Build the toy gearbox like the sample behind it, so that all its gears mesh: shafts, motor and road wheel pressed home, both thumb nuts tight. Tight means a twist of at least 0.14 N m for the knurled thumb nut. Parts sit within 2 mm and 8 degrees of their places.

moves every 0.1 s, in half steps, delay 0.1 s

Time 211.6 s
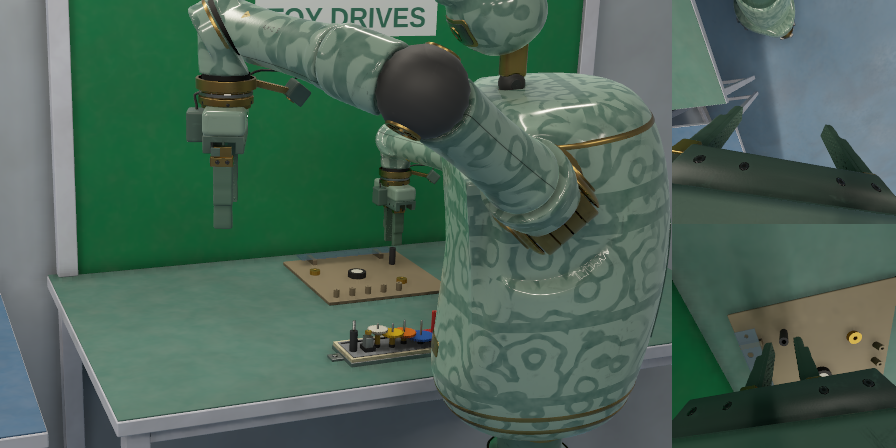C516 R533678824500600499539499408028e571618763 L468592568500600501504501400110e521546519

R500526500
R500514500
R501506499
hold
hold
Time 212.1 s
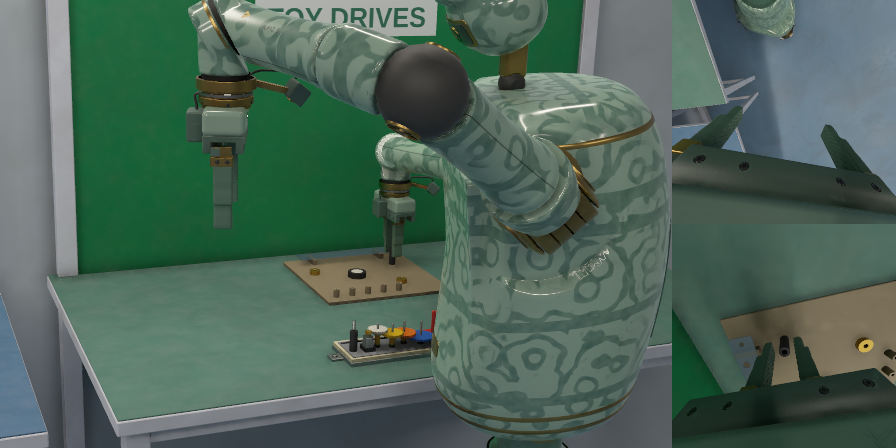C516 R533683824500600499539499408028e570619762 L468592568500600501504501400110e521546519

R500498500500500500472
hold
hold
hold
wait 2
R500496500 L500496500
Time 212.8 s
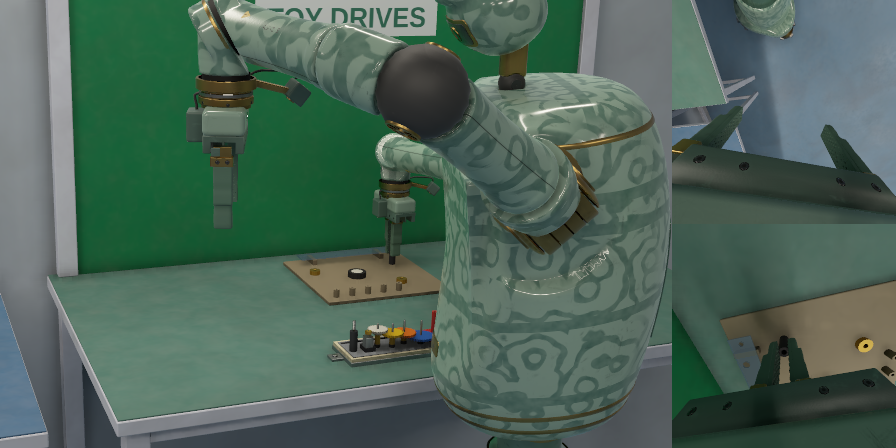C516 R533683824500600499539499408013e570619762 L468592568500600501504501400110e521546519

R500486500e501488499 L503484500e504484502
R501472499e503474500 L503470500e508468503
R503460500e503462500 L504456499e507458505
R503450500e506458500 L504450499e508454506
R500448500e506458500 L500450500e507454507
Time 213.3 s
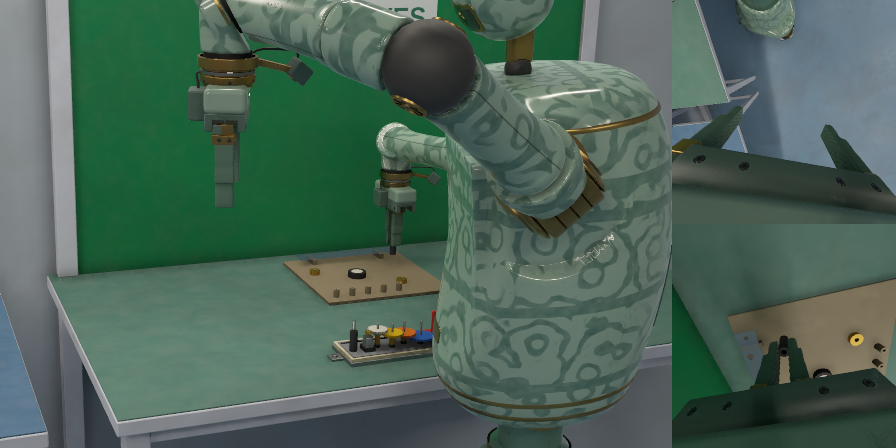C516 R533675824500600499539500408013e570612763 L469582568500600501504501400110e523538520

R499456499e504460502 L499456499e505458506
R499464499e501462501 L500464500e506462503
R500462500e501462501 L500464500e504464502
R501462501e500464500 L500464500e504464502
R501462501e501464499 L500464500e504462502
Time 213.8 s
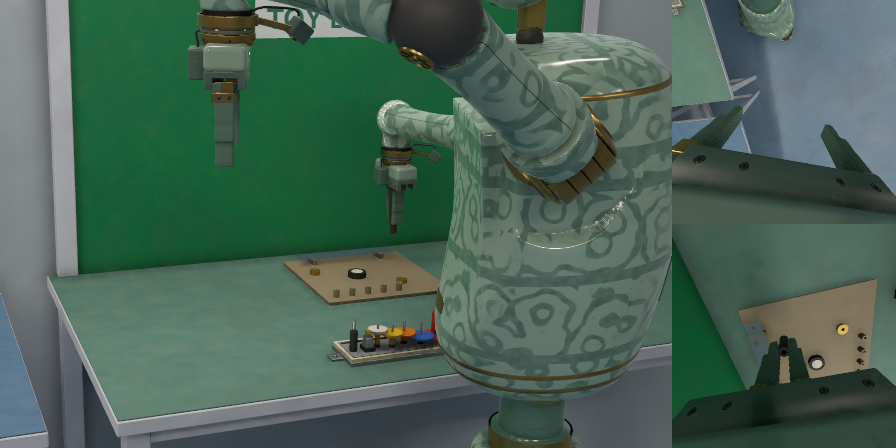C516 R533664824500600499539500408013e571601763 L468572568500600501504501400110e524527522

R501464499e503464500 L500464500e504462502
R501462499e503462500 L500462500e503462503
R500462500e500462500 L500464500e501464501
R500460500e500460500 L499462499e503462503
R500466500e499462499 L499466499e501464501
